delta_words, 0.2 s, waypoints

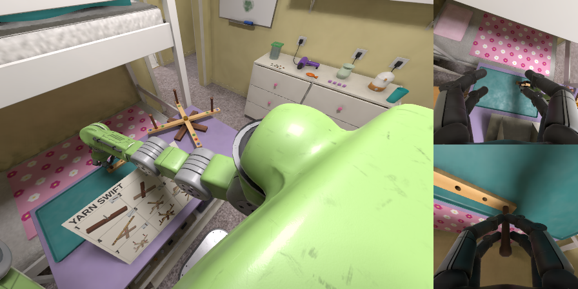R -570 649 393, -41 91 7, -17 0 -98, 0, tips 18 -8 146, 18 5 146, -18 14 146, -18 -15 146. L -651 264 217, -44 82 37, 46 -15 87, 65, tips 18 40 146, 18 -41 146, -18 -41 147, -18 41 146. Base. Head -50 52. Camera 745, 0 79 61, 100 0 0

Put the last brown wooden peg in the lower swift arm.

R up 1t500503499i500495498m500495498r500506498 L right 0 open 1t500500500i500500500m500500500r500500500 B500500500
